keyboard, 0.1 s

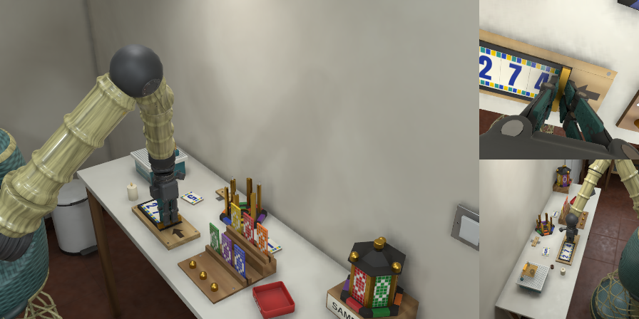R -256 938 1358, 0 100 0, 57 0 -82, 13. Base. Camera 1789, -1 47 88, 100 2 0

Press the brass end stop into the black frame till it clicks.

> f3 x13
